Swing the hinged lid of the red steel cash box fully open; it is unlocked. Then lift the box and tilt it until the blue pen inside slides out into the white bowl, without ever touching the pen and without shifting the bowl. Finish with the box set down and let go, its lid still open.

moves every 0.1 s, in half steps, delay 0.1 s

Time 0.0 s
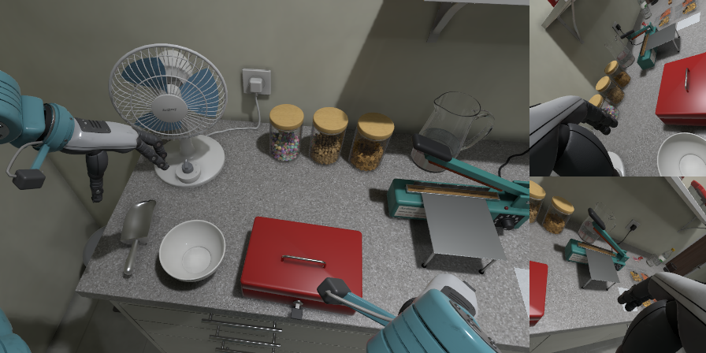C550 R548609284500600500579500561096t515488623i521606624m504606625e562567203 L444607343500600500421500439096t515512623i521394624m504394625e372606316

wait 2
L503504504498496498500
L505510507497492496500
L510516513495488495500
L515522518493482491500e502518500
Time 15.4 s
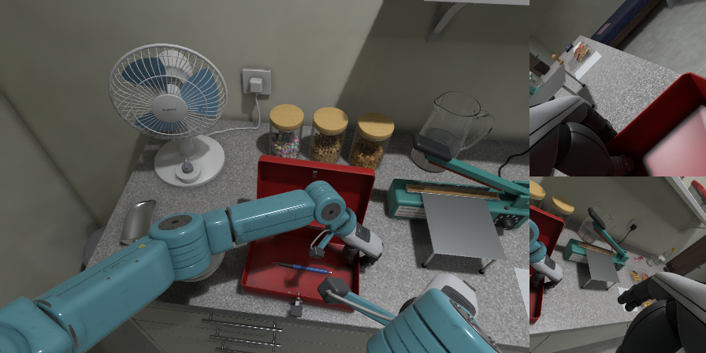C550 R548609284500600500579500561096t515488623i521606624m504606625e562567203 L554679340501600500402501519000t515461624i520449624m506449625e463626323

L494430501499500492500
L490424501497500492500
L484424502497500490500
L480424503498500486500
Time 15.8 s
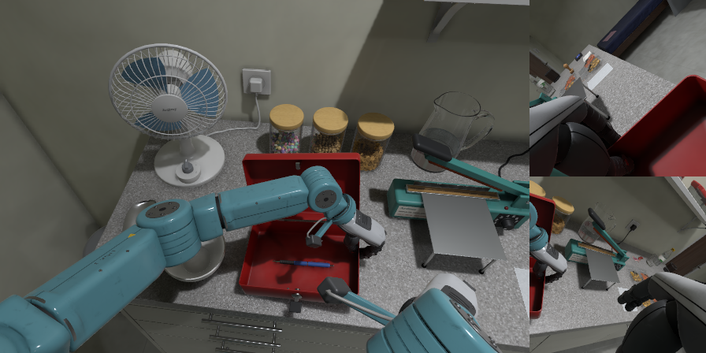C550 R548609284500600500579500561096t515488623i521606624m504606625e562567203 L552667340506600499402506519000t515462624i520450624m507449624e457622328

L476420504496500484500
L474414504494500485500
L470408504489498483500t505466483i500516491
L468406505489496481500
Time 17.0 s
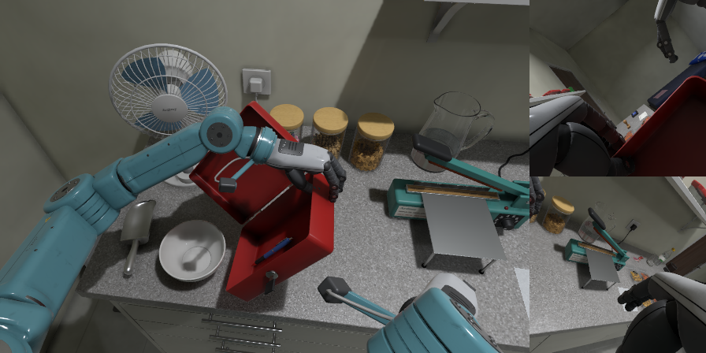C550 R548609284500600500579500561096t515488623i521606624m504606625e562567203 L523615343557580481420560509000t516462624i520449624m504448625e414618335

L410452507493502479500e410484481
L410456507492502477500e411482475
L416464505493502479500e419484472
L424468503493502481500
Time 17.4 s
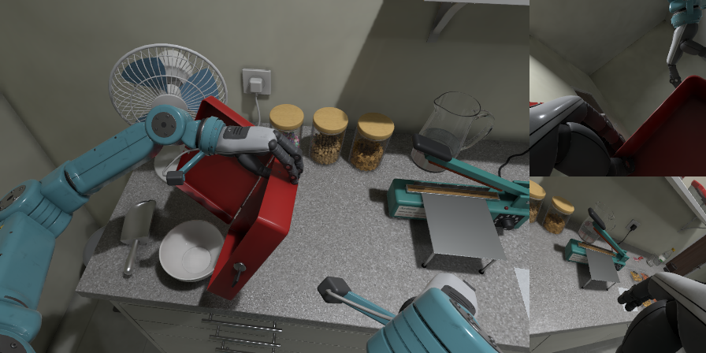C550 R548609284500600500579500561096t515488623i521606624m504606625e562567203 L507607344571566477433574506000t516462624i520449624m504448625e395618329

L426472503493502479500
L420474506492500477500
L420480508490500475500i499516492m501513493
L430486506491500477500e499570456
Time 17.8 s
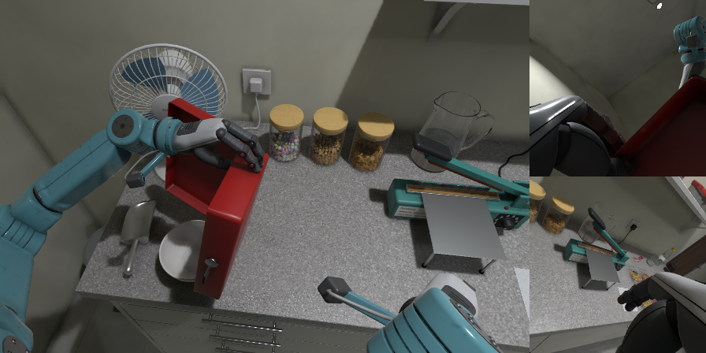C550 R548609284500600500579500561096t515488623i521606624m504606625e562567203 L490601345584546472452588500000t515462624i521449623m504449624e389630320

L448492506493500481500e511558466
L468496505494500489500t504466483i498514494m503509495e511538476
L482498503497500496500e506520489
Le502504498
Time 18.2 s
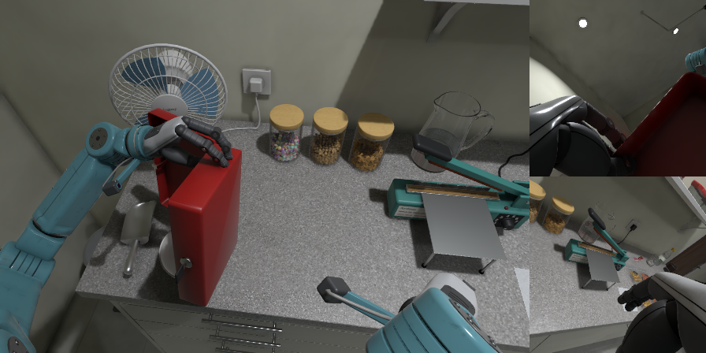C550 R548609284500600500579500561096t515488623i521606624m504606625e562567203 L482600346589534471463593497000t516463624i520450624m502450624e392641314

Lt503466483i500516492m503509495
hold
L498496500499500506500m501510494
Li500515492m499512493
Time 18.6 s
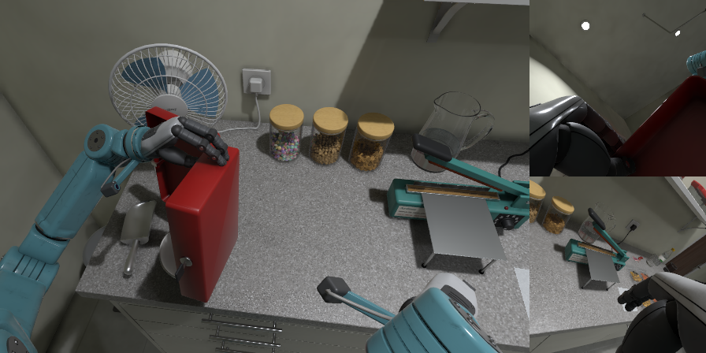C550 R548609284500600500579500561096t515488623i521606624m504606625e562567203 L482600346589534471463593496000t516463624i520450624m506450624e392641314

hold
L496496499500500502500i500514493m503510495
L488496500499500496500m500510494
L474496504500498490500
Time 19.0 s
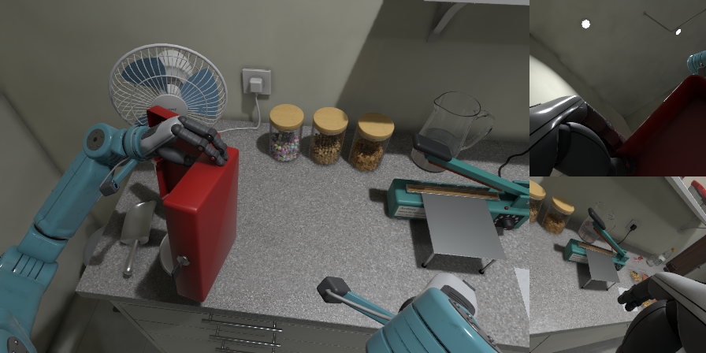C550 R548609284500600500579500561096t515488623i521606624m504606625e562567203 L481600346590533471465593496000t515463624i519451624m505450624e392642313

L459492508499498482500e524542474
L451490509498498476500i501515492m503509495e534550471
L449488508496498474500e534544471
L452490505496498472500
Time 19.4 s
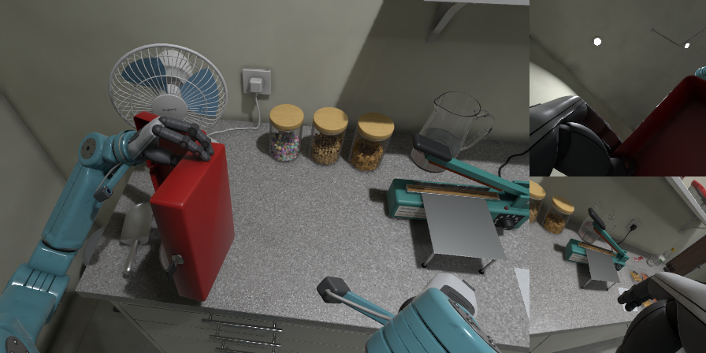C550 R548609284500600500579500561096t515488623i521606624m504606625e562567203 L471598349595516473482598493000t516463624i521451623m503451623e399651307

L454490503498498472500t503465482i499513493e546538473
L460490502498496474500i498511494e557538473
L465490499496496474500e553532474
L469490499496496472500i500512494e547526475
